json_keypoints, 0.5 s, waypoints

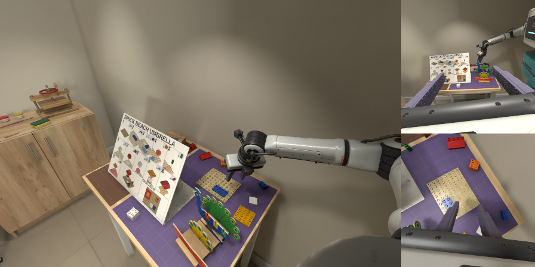R 471 -479 82, 35 -17 -92, -46 -89 -1, 49. L 378 272 377, 28 -95 -16, -96 -29 4, 128. Base. Head -37 32. Camera 141 -54 618, 68 -51 -53, -60 -80 0
{"right": {"points": [428.9, -458.1, 192.8, 486.5, -448.3, 82.5, 455.3, -509.3, 82.1]}, "left": {"points": [344.4, 385.2, 397.2, 306.8, 250.4, 380.3, 448.4, 292.8, 374.7]}, "base": [0.0, 0.0, 0.000], "head": [-0.645, 0.560]}

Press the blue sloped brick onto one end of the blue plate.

{"right": {"points": [418.3, -494.6, 197.2, 471.1, -516.8, 86.3, 411.7, -551.0, 86.0]}, "left": {"points": [344.4, 385.3, 397.1, 306.8, 250.4, 380.2, 448.5, 292.9, 374.6]}}
